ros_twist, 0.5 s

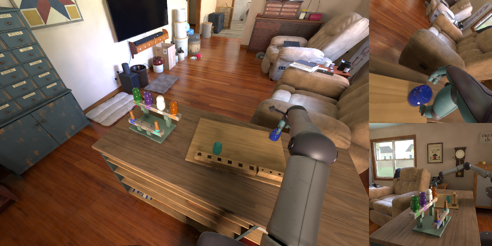R 821 -91 95, 0 0 -100, 97 -26 -1, 60, tips 15 10 124, 23 85 125, 7 86 125, -10 40 66, -21 39 59. Base. Camera 19 187 735, 66 30 -69, 41 -91 0

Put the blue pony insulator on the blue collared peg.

twist: {linear: {x: 0.000, y: 0.001, z: -0.030}, angular: {x: 0.00, y: 0.00, z: 0.00}}
gripper: {position: 0.059}
thumb: {thumb_x: 0.000, thumb_y: -0.004, thumb_z: 0.000}
index: {index_x: 0.000, index_y: 0.000, index_z: 0.000}
middle: {middle_x: 0.000, middle_y: 0.000, middle_z: 0.000}
ring: {ring_x: 0.000, ring_y: 0.000, ring_z: 0.002}
little: {little_x: 0.000, little_y: 0.000, little_z: 0.000}
cmd_vel: {linear: {x: 0.000, y: 0.000}, angular: {z: 0.000}}
